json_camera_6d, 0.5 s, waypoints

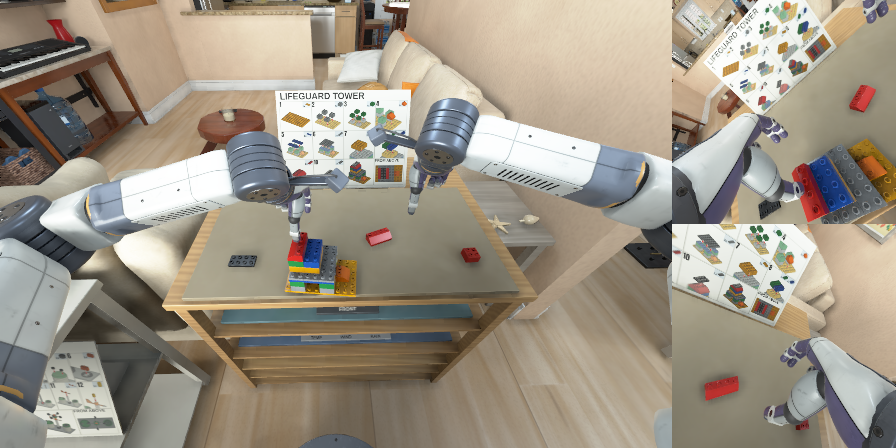R 177 -62 566, 0 71 71, 34 -67 66, 70, tips 15 4 125, 23 90 125, 6 89 125, -10 41 66, -21 39 59. L -76 -6 534, 0 71 71, -8 70 -71, 70, tips 15 -4 124, 24 -90 125, 6 -90 125, -10 -40 66, -21 -39 59. Base. Head 0 45. Camera 521, 0 -71 -71
{"right": {"position": [0.177, -0.062, 0.566], "rotation": [-0.940, -0.240, 0.242, 0.341, -0.666, 0.664], "gripper": 0.070, "thumb": [0.015, 0.004, 0.125], "index": [0.023, 0.090, 0.125], "middle": [0.006, 0.089, 0.125], "ring": [-0.010, 0.041, 0.066], "little": [-0.021, 0.039, 0.059]}, "left": {"position": [-0.076, -0.006, 0.534], "rotation": [0.997, 0.057, -0.057, -0.081, 0.704, -0.705], "gripper": 0.070, "thumb": [0.015, -0.004, 0.124], "index": [0.024, -0.090, 0.125], "middle": [0.006, -0.090, 0.125], "ring": [-0.010, -0.040, 0.066], "little": [-0.021, -0.039, 0.059]}, "base": [0.000, 0.000, 0.000], "head": [0.001, 0.785]}

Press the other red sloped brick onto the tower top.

{"right": {"position": [0.163, -0.059, 0.572], "rotation": [-0.862, -0.353, 0.363, 0.506, -0.613, 0.606], "gripper": 0.074, "thumb": [0.015, 0.002, 0.125], "index": [0.023, 0.092, 0.125], "middle": [0.006, 0.091, 0.125], "ring": [-0.010, 0.041, 0.065], "little": [-0.022, 0.039, 0.059]}, "left": {"position": [-0.094, -0.022, 0.517], "rotation": [0.989, 0.106, -0.106, -0.150, 0.698, -0.700], "gripper": 0.070, "thumb": [0.015, -0.004, 0.124], "index": [0.024, -0.090, 0.125], "middle": [0.006, -0.090, 0.125], "ring": [-0.010, -0.040, 0.066], "little": [-0.021, -0.039, 0.059]}, "base": [0.000, 0.000, 0.000], "head": [0.001, 0.784]}
